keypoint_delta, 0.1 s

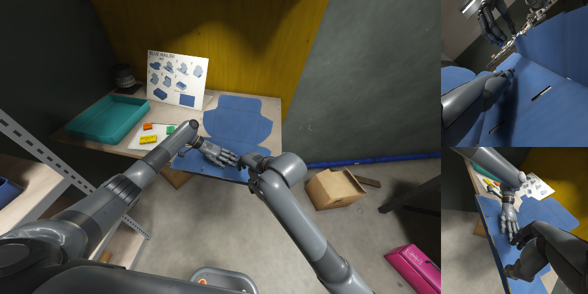R 97 516 331, -5 99 9, -43 -10 90, 44, tips 15 18 123, 26 78 125, 6 78 125, -15 78 121. L -17 642 466, 24 97 -5, -94 24 25, 29, tips 58 -103 74, 33 -143 97, 6 -154 100, -22 -144 98. Base. Head 8 48. Camera 1457, 0 74 67, 100 0 0

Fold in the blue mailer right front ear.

R520512479503500493498501500t501498500i500500500m500500500r500500500 L505514499494497497467509505t500500500i499507508m500514514r501505505 B500500500
